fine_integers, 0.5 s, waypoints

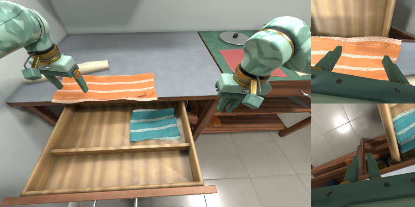R 465 -243 831, 0 0 -100, 18 98 0, 18. L 585 288 837, 3 1 -100, 20 98 1, 92. Base. Head -3 52. Camera 242 -4 1158, 61 -3 -79, -5 -100 0
46516,-24298,83119,-2813,-31279,-13,1841,58544,28811,83680,3052,30957,153,9171,0,0,0,-532,9076

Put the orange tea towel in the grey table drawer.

46505,-24291,83127,-2812,-31277,-25,1841,63747,18198,81414,255,31426,-4,9171,0,14,-2,-521,9074
